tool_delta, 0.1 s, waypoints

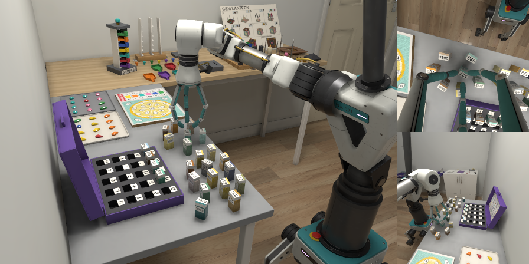R -21 514 970, 0 100 0, 14 0 -99, 30, tips 0 -22 200, 19 11 199, -19 11 200. Base. Camera 594, 1 49 87, 100 -3 0

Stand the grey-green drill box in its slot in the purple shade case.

R500500523500500500499t500500500i500500500m500500499 B500500500
